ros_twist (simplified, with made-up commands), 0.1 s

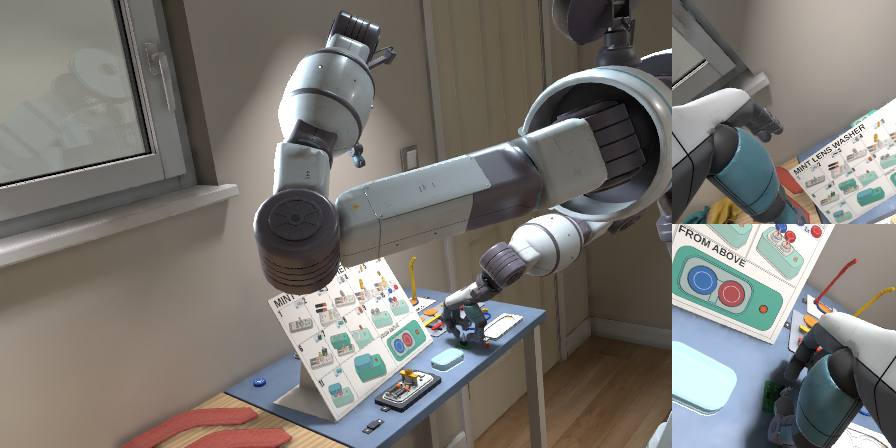R 499 -81 19, 4 -1 -100, 99 -16 4, 11, tips 24 36 133, 26 80 135, 8 54 93. L 536 272 560, 0 0 -100, -100 0 0, 119, tips 22 14 152, 30 -130 154, 6 -130 154. Base. Camera -348 1169 740, 69 -69 -24, -72 -68 -14

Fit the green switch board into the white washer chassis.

right_twist: {linear: {x: 0.001, y: -0.001, z: -0.020}, angular: {x: 0.00, y: 0.00, z: 0.00}}
right_gripper: {position: 0.011}
right_thumb: {thumb_x: 0.000, thumb_y: 0.000, thumb_z: 0.000}
right_index: {index_x: 0.000, index_y: 0.000, index_z: 0.000}
right_middle: {middle_x: 0.000, middle_y: 0.000, middle_z: 0.000}
left_twist: {linear: {x: 0.000, y: 0.000, z: 0.000}, angular: {x: 0.00, y: 0.00, z: 0.00}}
left_gripper: {position: 0.119}
left_thumb: {thumb_x: 0.000, thumb_y: 0.000, thumb_z: 0.000}
left_index: {index_x: 0.000, index_y: 0.000, index_z: 0.000}
left_middle: {middle_x: 0.000, middle_y: 0.000, middle_z: 0.000}
cmd_vel: {linear: {x: 0.000, y: 0.000}, angular: {z: 0.00}}
